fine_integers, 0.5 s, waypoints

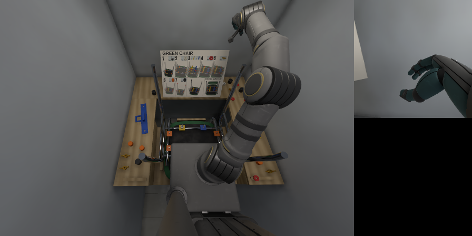R 678 -156 524, 38 -53 -75, 92 32 24, 34, tips 13 16 104, 20 63 105, 6 62 105. Base. Head 0 62. Camera 4 158 843, 47 0 -88, 0 -100 0
67766,-15623,52395,15022,19242,-2547,3407,1268,1584,10435,1994,6265,10505,558,6237,10498,0,0,0,-17,10819

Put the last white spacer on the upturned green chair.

67983,-21634,39079,20589,21707,-350,3336,1287,1640,10435,1992,6270,10503,553,6200,10528,-2,-3,0,-20,10819
